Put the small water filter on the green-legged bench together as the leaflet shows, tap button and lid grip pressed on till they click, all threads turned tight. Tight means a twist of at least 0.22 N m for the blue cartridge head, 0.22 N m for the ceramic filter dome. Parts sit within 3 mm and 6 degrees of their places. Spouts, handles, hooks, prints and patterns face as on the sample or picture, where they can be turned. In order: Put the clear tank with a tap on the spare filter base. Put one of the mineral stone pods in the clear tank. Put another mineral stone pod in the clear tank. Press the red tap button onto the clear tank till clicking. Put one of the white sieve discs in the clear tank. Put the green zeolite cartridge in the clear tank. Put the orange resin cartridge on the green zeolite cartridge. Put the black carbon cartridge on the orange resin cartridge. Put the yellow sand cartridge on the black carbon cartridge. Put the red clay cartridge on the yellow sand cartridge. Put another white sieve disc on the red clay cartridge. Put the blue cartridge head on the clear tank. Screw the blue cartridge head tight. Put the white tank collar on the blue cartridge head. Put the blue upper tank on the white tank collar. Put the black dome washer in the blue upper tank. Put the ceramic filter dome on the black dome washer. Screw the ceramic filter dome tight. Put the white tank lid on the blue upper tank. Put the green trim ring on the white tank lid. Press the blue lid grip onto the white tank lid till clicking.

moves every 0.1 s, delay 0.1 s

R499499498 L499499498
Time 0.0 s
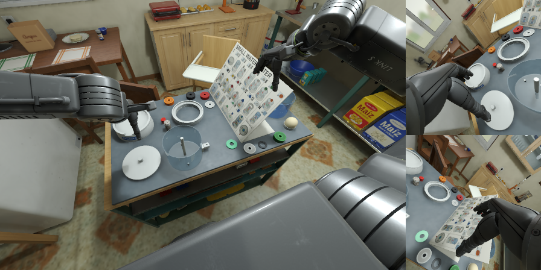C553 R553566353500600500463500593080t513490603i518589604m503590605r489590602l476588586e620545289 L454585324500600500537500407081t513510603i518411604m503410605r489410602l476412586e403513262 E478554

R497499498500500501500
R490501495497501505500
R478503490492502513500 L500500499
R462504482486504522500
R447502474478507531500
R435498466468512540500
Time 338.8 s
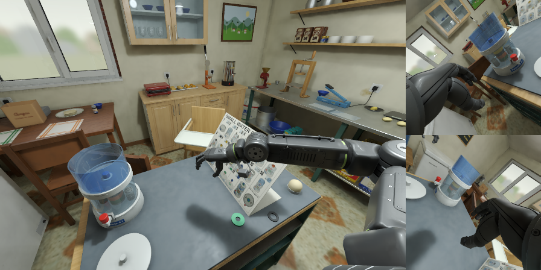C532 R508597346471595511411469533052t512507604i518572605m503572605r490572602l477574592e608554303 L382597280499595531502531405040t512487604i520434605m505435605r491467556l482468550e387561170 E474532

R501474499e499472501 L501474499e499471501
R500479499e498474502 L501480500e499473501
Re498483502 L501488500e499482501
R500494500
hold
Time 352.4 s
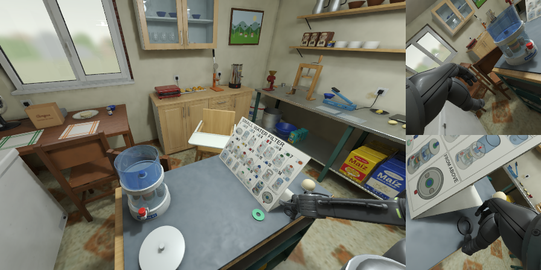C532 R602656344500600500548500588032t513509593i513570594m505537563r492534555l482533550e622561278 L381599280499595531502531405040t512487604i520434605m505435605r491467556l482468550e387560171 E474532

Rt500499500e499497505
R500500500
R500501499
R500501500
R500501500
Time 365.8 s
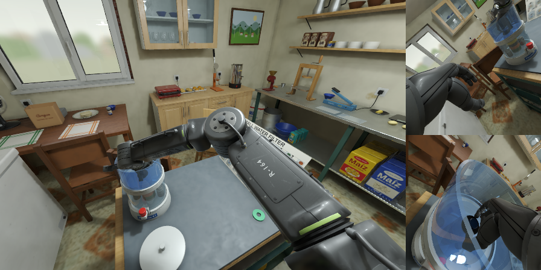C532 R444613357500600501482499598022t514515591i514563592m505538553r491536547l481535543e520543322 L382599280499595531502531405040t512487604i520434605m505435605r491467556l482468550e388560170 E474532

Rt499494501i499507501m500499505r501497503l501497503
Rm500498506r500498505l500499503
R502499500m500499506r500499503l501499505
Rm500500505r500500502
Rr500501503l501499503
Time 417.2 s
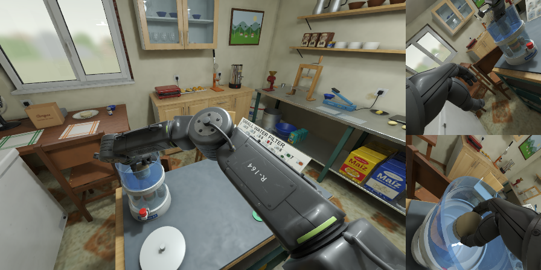C532 R444607357500600500520500598049t513509605i520571605m505570605r492534548l482534543e512541318 L382600280499595531502531405040t512487604i520434605m505435605r491467556l482468550e388561170 E474532

R501499499t500499500i499500500m500500501r500499500l500499500
R501498499501498500500i500501500m500501500r500499500l500499500
R501498500501494501500t500498500i500501500m500501500
R501498500500475501500t500498500i500502500m500502499e519492509
R502498499500453500500t500497500i500503500m500503500
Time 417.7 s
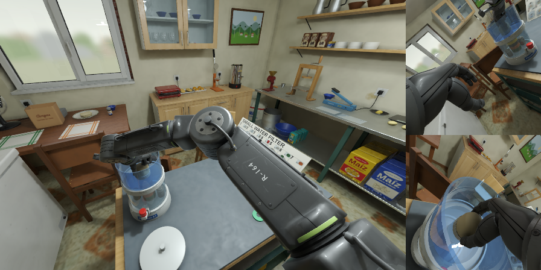C532 R444606357500600500515500599054t513506605i520573605m505572606r492534548l482534543e512541318 L382600280499595531502531405040t512487604i520434605m505435605r491467556l482468550e388561170 E474532

R503498499500438500500t500496500i500504500m500504500r500500503l500500501e550502523
R503498499500432500500i500502500m500502500r500499503l501499504
R503498500500432500500t499499500r500500505l500500503
R502498500500433501500r500500504l500499502
R501498500500435501500l500500501
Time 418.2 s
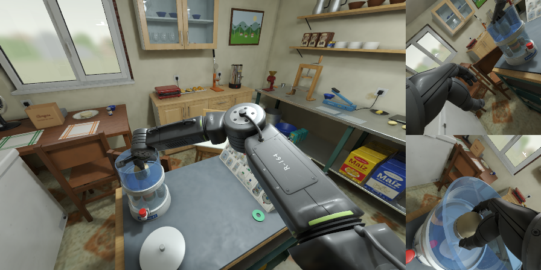C532 R444606357502600500430501571060t513503605i520576605m505576605r492533552l482534546e530542326 L382600280499595531502531405040t512487604i520434605m505435605r491467556l482468550e388561170 E474532

R501498501500436502500r500500502l500500501
R501498502500435502500l500500501
R502499501499434502500r500500501l500500501
R501500499499447502500r500501501l501499503
R501500497499469502500
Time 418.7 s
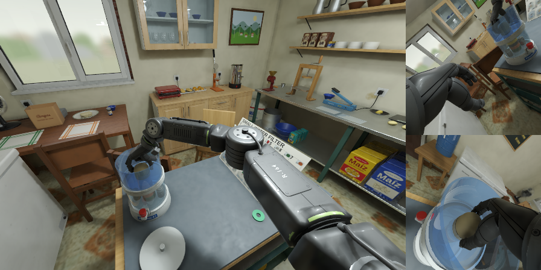C532 R444606358502600501402502482060t512503605i520576605m505576605r492533555l482533548e532557327 L382600280499595531502531405040t512487604i520434605m505435605r491467556l482468550e388561170 E474532

Rl500500501
hold
hold
R502500500501501500500t500501500i500499500m500499500l500500501
R501500500501502500500t500505500i500495500m500495500
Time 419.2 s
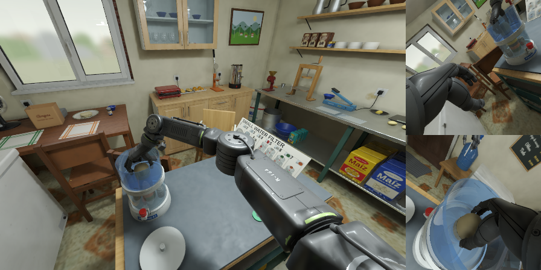C532 R444606357500600500406500465060t512503605i520576605m505576605r492534555l482533549e526560326 L382600280499595531502531405040t512487604i520434605m505435605r491467556l482468550e388561170 E474532

hold
R502499499500503500500t500505500i500495500m500495500
R503499499500503501500t500501500i500495500m500495500
R503500499500505501500t500504500i500498500m500498500
R502500499500513501500t501513499i499494500m500494499r500500498l501500498e512494504
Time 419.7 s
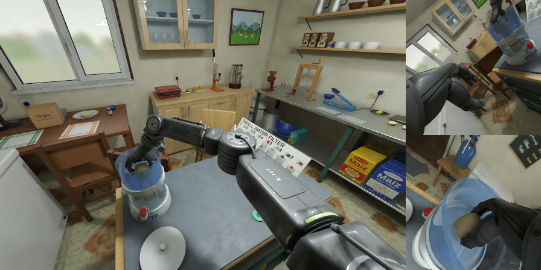C532 R444606357500600501405500469052t512506604i520571605m505571606r492534555l482533550e527560326 L382600280499595531502531405040t512487604i520434605m505435605r491467556l482468550e388561170 E474532

R502501499500521500500t502523497i499490499m500490498
R503501500500528500500t503525496i499488499m500488497r500500497
R502502499500530500500t503525496i499486499m500486497l501500498
R502502499500531501500r500500498
R502502499500531501500r500500498l500500498
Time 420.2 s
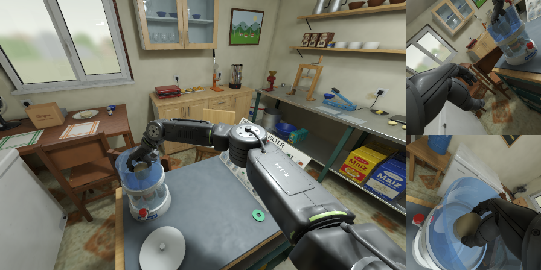C532 R444606357500600501400500503049t512509604i521570605m505571605r492534552l483533548e534556328 L382600280499595531502531405040t512487604i520434605m505435605r491467556l482468550e388561170 E474532

R502502500500531501500r500500498l500500498e504477499
R502502500500531500500
R502502500500531500500r500500498l500500498
R502502500500531500500
R502502500500531500500
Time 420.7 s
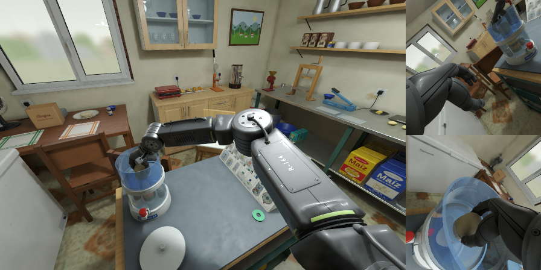C532 R444607358500600501412499548049t512509604i521570606m505571605r492534549l482533545e536546328 L382600280499595531502531405040t512487604i520434605m505435605r491467556l482468550e388561171 E474532

R502502500500531500500t504525495i498486498r500501498l500501499e485487494
R502502500500532500500
R502502499500532500500
R502502500500532500500
R502502500501532500500t505525496r499501499l500501499
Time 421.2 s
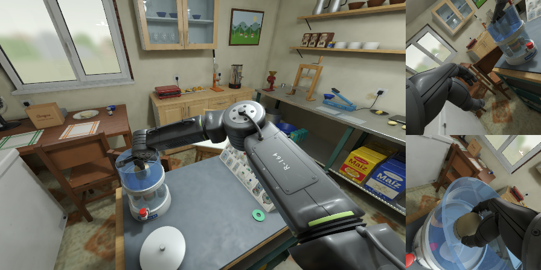C532 R444607358499600500444500583049t511509604i521570605m506571605r492535548l482534544e530541326 L382600280499595531502531405040t512487604i520434605m505435605r491467556l482468550e388561171 E474532

R503502500501532500500e475498491
R502499500500494500500
Rt509525496i496487499r500501500
hold
R502500499
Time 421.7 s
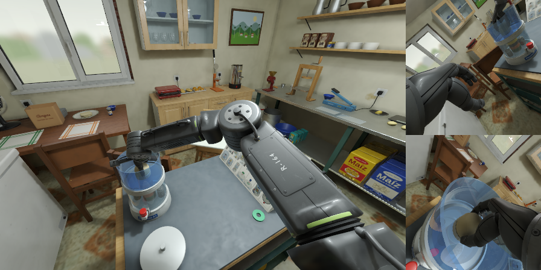C532 R444607358499600500453500588049t515508604i520570605m505570605r491536547l482535543e528540325 L382600280499595531502531405040t512487604i520434605m505435605r491467556l482468550e388561170 E474532

R501500498500499500500t501526495
R500500498500501500500
R501501499500505500500
R501501499500508500500
R501501499500507500500t501525495i499486498
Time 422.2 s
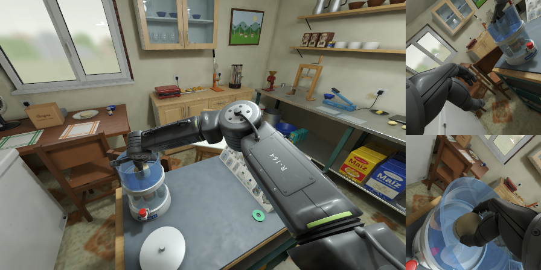C532 R444607357499600500454500589049t514509604i520570605m505570605r492536547l482535543e528540325 L382600280499595531502531405040t512487604i520434605m505435605r491467556l482468550e388561170 E474532

hold
hold
hold
R502501499500505500500
R502502499500508500500
R502502499500508500500
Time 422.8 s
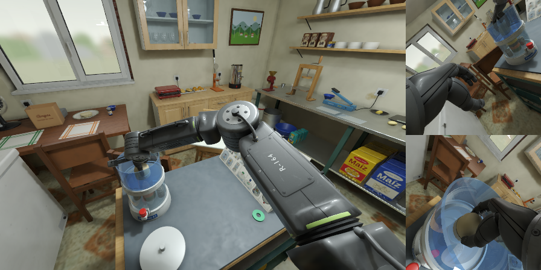C532 R444607357499600500459500591049t512509604i520570605m505570605r492536547l482535543e526540324 L382600280499595531502531405040t512487604i520434605m505435605r491467556l482468550e388561170 E474532

hold
Rt507525496
hold
hold
R502502500500503500500t508526496
R502503500500505500500
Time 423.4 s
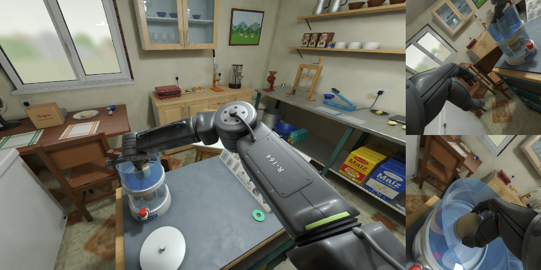C532 R444607357499600500464500593049t510509604i521570605m506571605r492536547l482535543e525540324 L382600280499595531502531405040t512487604i520434605m505435605r491467556l482468550e388561170 E474532

R502503500500505500500
Rt510526496
hold
hold
R501500500500500500500
Rt512526495m498486497
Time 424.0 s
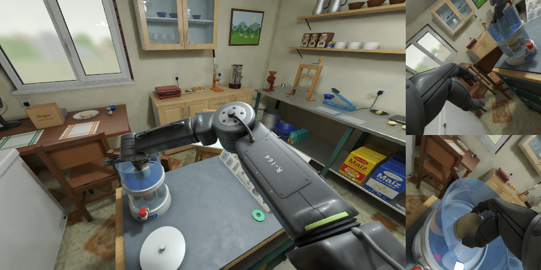C532 R444607358499600500468499595049t510508604i521570605m506570605r492536547l482535543e524541324 L382600280499595531502531405040t512487604i520434605m505435605r491467556l482468550e388561171 E474532

hold
R502500500
R501499500500500500500
hold
Rt512527495i497487499m499487498
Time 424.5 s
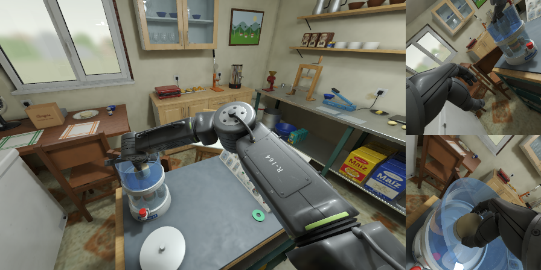C532 R444607358499600500466500594049t511508604i521569605m505570605r492536547l482535543e525541324 L382600280499595531502531405040t512487604i520434605m505435605r491467556l482468550e388561170 E474532

hold
R501500499t509519498i498491500m499491499 L504500500
R502502499500503500500t502506500i500497500m500497500 L512504503499500500500t500495500i500502500m500502500
R502504499500504500500t500499500i501500500m500501500 L524510507498501500500t500498500
R502504499500504500500t500499500i500501500 L538517513496501500500t500495500i500503500m500502500
Rt501498500i500502500m500502500 L551522517495502500500t500501500i500501500
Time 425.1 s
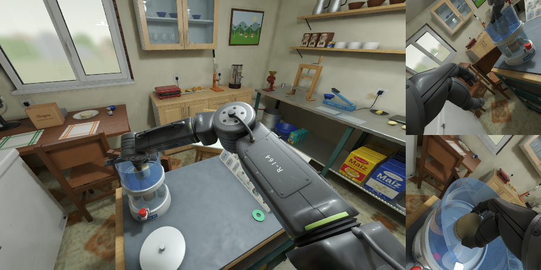C532 R444607358499600500467500594051t510507604i521570606m505571606r492536547l482535543e524541324 L385601281499595530502530405036t513484604i520436605m505436605r491467556l482468550e387560172 E474532

R502500500t501498500i500502500m500502500 L561526520494502500500t500501500
R502496500t501494500i500505500m500505500r500500501l500500501 L566529522493502500500m500499500
R502484499t501496500i499504500r500498503l500499503 L568530523493502500500
R502471499t501498500i499502500m500502500r500499504 L569530523494502500500e487496578
R502453499t501501500r500499504l501499504 L569530523494502500500e494500584
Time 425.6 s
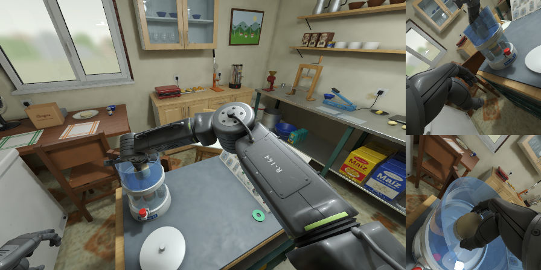C532 R444606357499600500469500595061t511502604i521576606m505576606r492536548l482535544e524540323 L410613289499598520499520402036t512485604i520437605m505436605r491467556l482468550e380556191 E474532

R506443499500499500500m500499500l500500503 L570530522494502499500
R520445498502496501500 L570530522494502500500
R539457498503493501500r500500502e546473502 L570530522494502500500
R559476497505491502500l500500501 L570530523493503500500e530521584
R573492497505490502500 L569529522493503500500e537522577
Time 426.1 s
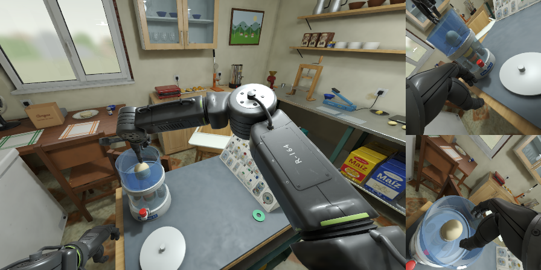C532 R449585357498600502466497594061t512502604i520576606m505576605r492535552l481534548e534529323 L440627299500599510496510401036t512485604i520437605m505436605r491467556l482468550e382561229 E474532

R580504496505489503500r500500502 L563527520494502500500e539521565
R581511496505489502500l501500501 L554523517495502500500
R580518495505489502500 L541517513
R577524494505489502500r500499501 L528512508498501500500
R575531494504489503500l500499500 L515506503
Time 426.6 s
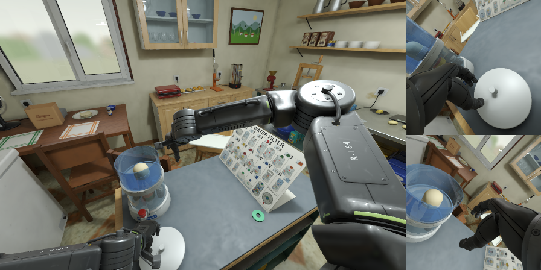C532 R485587356493599511450487586061t512502604i520576606m505576605r492535555l482534549e578533320 L466639308500600501493501400036t512485604i520437605m505436605r491467556l482468550e399571257 E474532

R572536494504489503500
R570540495504489503500l500499501
R567543495505489503500
R566546495505489504500
R563547495505489504500
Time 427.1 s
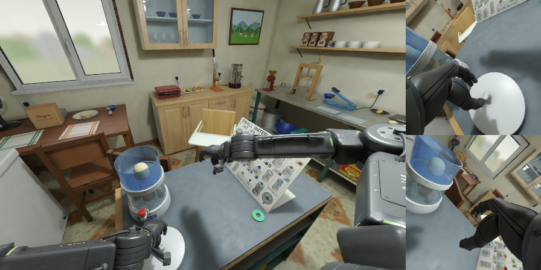C532 R513601355486598516439479576061t512502604i520576606m505576605r492534556l482533550e604549306 L469641308500600500493500400036t512485604i520437605m505436605r491467556l482468550e400571259 E474532

R558546496505490503500
R550544497504491503500
R536538498503493502500
R523530499502495501500
R511518499
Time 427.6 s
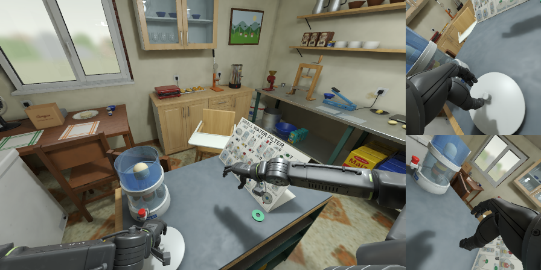C532 R536621354478596519429470564061t512502604i520576606m505576605r492534556l482533550e618561287 L468641309500600500493500400036t512485604i520437605m505436605r491467556l482468550e399571259 E474532

R504507499501499500500
R500501498
hold
hold
hold
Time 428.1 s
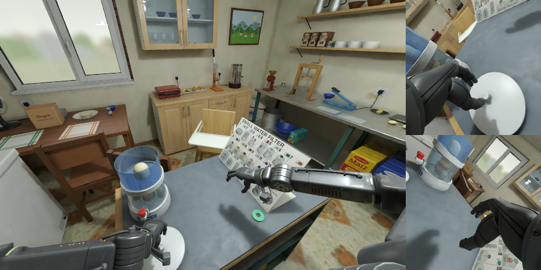C532 R539626354477595520428469562061t512502604i520576606m505576605r492534556l482533550e618561287 L468641309500600500493500400036t512485604i520437605m505436605r491467556l482468550e400571259 E474532

hold
hold
R498498498
R497498498
hold
hold
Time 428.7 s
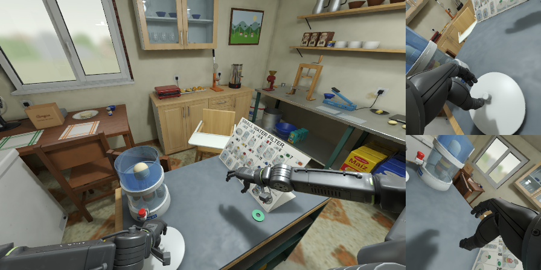C532 R539626354477595520428469562061t512502604i520576606m505576605r492534556l482533550e618561287 L468641309500600500493500400036t512485604i520437605m505436605r491467556l482468550e400571259 E474532

hold
L499508499t500497500i500503500m500503500
L499516499t500495500i500505500m500505500
L499524499
L499526498t500496500i500504500m500505500e504515499
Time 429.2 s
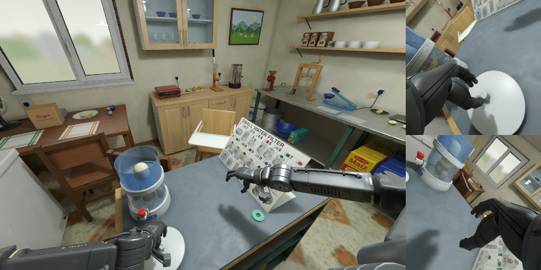C532 R539626354477595520428469562061t512502604i520576606m505576605r492534556l482533550e618561287 L468644309500600500493500400030t512482604i520440605m505439605r491467556l482468550e400573259 E474532

L498524498500500499500t500496500i500505500m500505500e504512499
L498520498m500505500
L499512499t500496500i500505500m500505500
Lt500496500i500505500m500505500
Lt500496500i500505500m500505500
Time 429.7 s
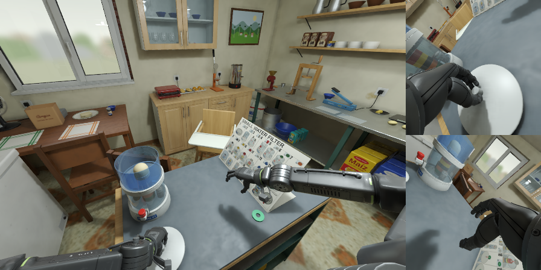C532 R539626354477595520428469562061t512502604i520576606m505576605r492534556l482533550e618561287 L468653309500600500493500400017t513477604i520447605m505447605r491467556l482468550e401579258 E474532

Lt500498500i500505500m500505500
Lt500501500i500505500m500501500
Lt500498500i500501500
Lt501490498i499503499m500504498r500499499l500500499
Lt502482494i498506497m499508496r500500497l501500498
Lt502484495
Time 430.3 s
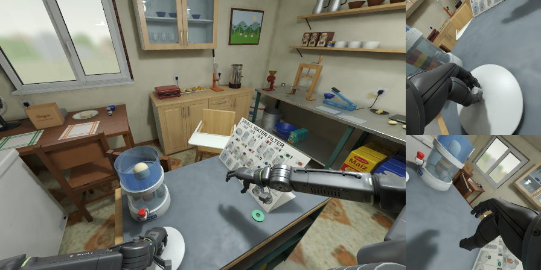C532 R539626354477595520428469562061t512502604i520576606m505576605r492534556l482533550e618561287 L468653309500600500493500400012t513475605i520451606m506450605r491466555l482467550e401579258 E474532

Lt501484495i499508497m499509497l501499498
Lt501486496r500500498l501500498
Lm500508497r500500498
Lt501485495m500508496r500500498l500500498
L500497498t501484494r500500498l500500498
L500486498t501483494r500500498
L500472498m500509496r500500498l500499498
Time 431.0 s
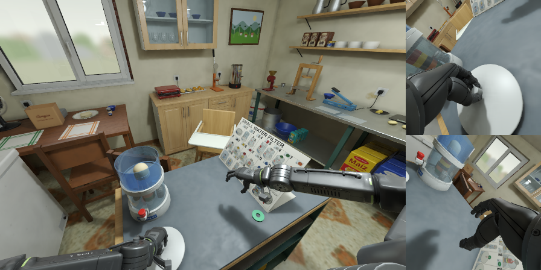C532 R539626354477595520428469562061t512502604i520576606m505576605r492534556l482533550e618561287 L468653309500600500493500400010t513474604i521452605m505451605r492467551l482467546e401579258 E474532

L499453499t501483494i497508497r500499498e493470503
L499438499t501482494m500510496e491458503
L500427499t502480493i497509497m499511495l500499499
L500422499t502479492i498510496r500499499
L500420498e494450496
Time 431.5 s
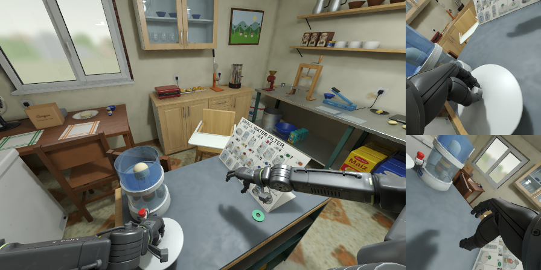C532 R539626354477595520428469562061t512502604i520576606m505576605r492534556l482533550e618561287 L468633309501600500493500400010t513474604i520452605m505450606r492466548l482466544e398566258 E474532

L500420498r500499499e497447495
L499420500e498447492
L497420504500501501500e501443489
R500499499 L492423513e504444487
L487426524e505452487
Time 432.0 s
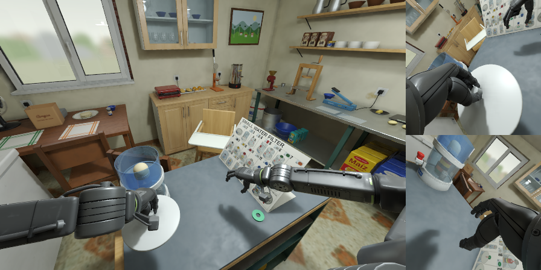C532 R539626354477595520428469562061t512502604i520576606m505576605r492534556l482533550e618561287 L467598309500600500493500400009t513473604i520452605m504450606r492465547l482465543e396543255 E474532

L481435537
L475444547
L471455555
L467467560
L465483564e517506522
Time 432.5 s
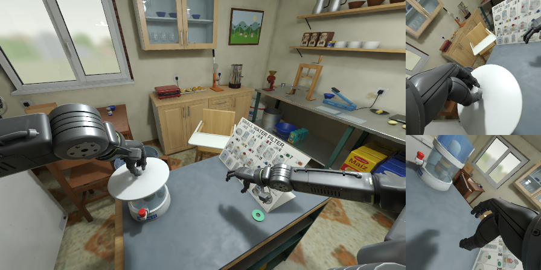C532 R539626354477595520428469562061t512502604i520576606m505576605r492534556l482533550e618561287 L459571326500600499492499400009t513473604i520452605m504450606r492465547l482465543e399530254 E474532

L465499565t501480492r500499500e520512526
L469516558e519522527
L474530546
L483535529
L491532514
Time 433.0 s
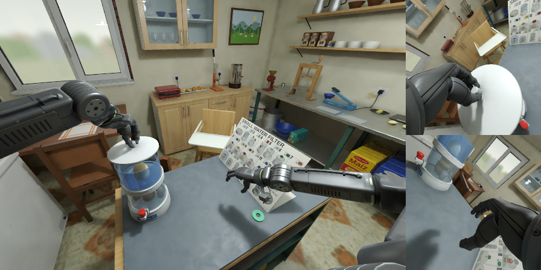C532 R539626353477595520428469562061t512502604i520576606m505576605r492534556l482533550e618561287 L446571353500600499492499400009t512473604i520452605m504450606r492464547l482465543e407536264 E474532

L497521503
hold
L500503498
hold
hold
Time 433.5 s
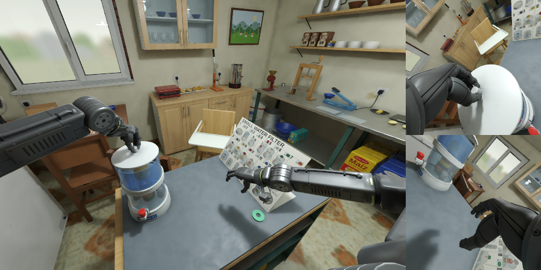C532 R539626353477595520428469562061t512502604i520576606m505576605r492534556l482533550e618561287 L444580357500600500492500400009t512473604i520452605m504450606r492464547l482465543e408541266 E474532

L499500499
L499502498502500500500
L499504498503500500500
L499505498503500500500
L498506498t500480493m500512494
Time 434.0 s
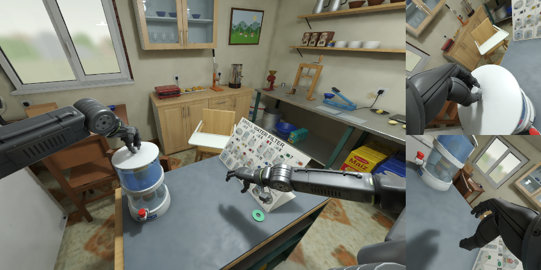C532 R539626353477595520428469562061t512502604i520576606m505576605r492534556l482533550e618561287 L443581357500600502492502400009t512473604i520452605m504450606r492464547l482465543e407542265 E474532

L499506498501500500500
L499506498
L499506499
L499506499
hold
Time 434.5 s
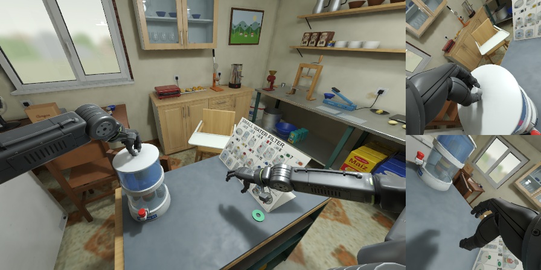C532 R539626353477595520428469562061t512502604i520576606m505576605r492534556l482533550e618561287 L443584357500600503492503400010t511474604i520452605m504450606r492464547l482465543e406543265 E474532

hold
L500500498
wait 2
Ri499500500 L499500498
Rt500498500i498504500m499492499
Rt501493500i496508500m499474487
Rt500489500i494511499m500463467
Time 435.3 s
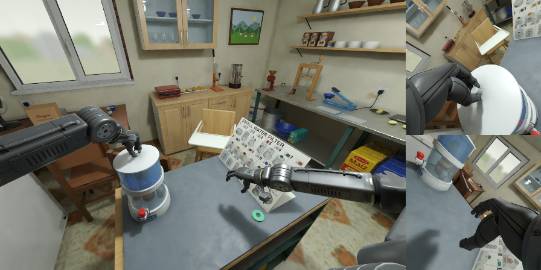C532 R539626354477595520428469562060t512502604i519577606m505574605r492534556l482533550e618561287 L443585357499600503492503400009t511474604i520452605m504450606r492464547l482465543e406544265 E474532

Rt501489499i495509498m501472462
Rm501487471
Rt500497499
hold
Rm500500499
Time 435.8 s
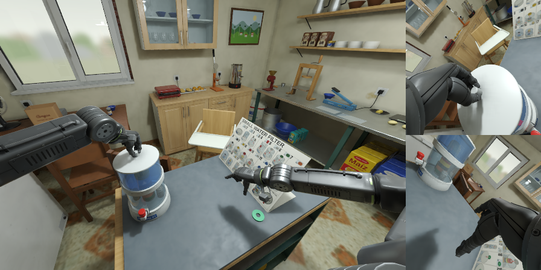C532 R539626354477595520428469562059t513490603i513587605m505537564r492534556l482533550e618561287 L443585357499600503492503400009t511474604i520452605m504450606r492464547l482465543e406544265 E474532

Lt502480493
hold
R501501498t500508501i499496500 Lt502485495i499506498m500509496
R510508494498500497500t500510499i499491497 Lt500496499i500502499m500503499
R520518489495500494500t500509498i499490493 Lt500501500i500499500m500499500
R534530483492501491500t500507495i500495494 Lt500501500i500499500m500499500
R543539478490501489500t500505494i500499494 L500497498t500501500i500498500m500498500
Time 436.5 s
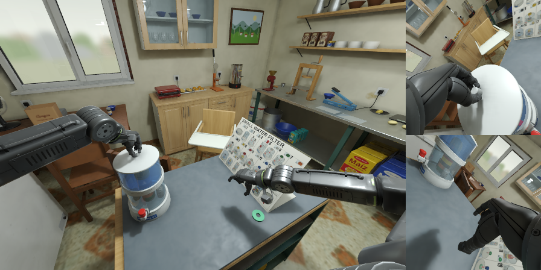C532 R542629352480596518427473563045t513499603i512576603m505536563r492534556l482533550e619561285 L443585357500600503492503400012t511475605i520452605m504450606r492464547l482465543e406544265 E474532

R548543476489501488500t500504500i500498500m500500499l500500499 L500486498t500502500i500497500m500498500
R545541477490501488500t500510500i501490498m500500498r500500498l500500498e503495497 L498473496501500500500t500506500i500492500m500493500r500500501l500500501
R537534481491501490500t500503499i500498500m500500499r500500499l501500500e500494501 L490466486502500500500t501510499i500487500m500488499l500501503
R527524485494500492500t500498497i500503499m500500501 L479468473503499500500t501508500r500502505
R515512491496500495500m500500501r500500501l500500501 L467480457504498499500t501504500m501494500r500501503l501501504e464491459
